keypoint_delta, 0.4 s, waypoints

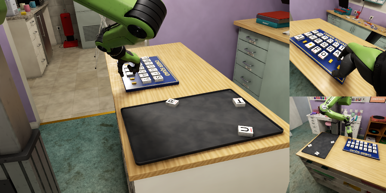R -99 395 949, -17 94 28, 88 2 48, 26, tips 15 18 124, 15 76 126, 6 43 74, -10 40 66. Base. Camera 1344, -3 48 88, 100 7 0

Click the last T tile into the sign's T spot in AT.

R497500504504501502497500498t500500501i500499500m500500500r500500500 B482500473
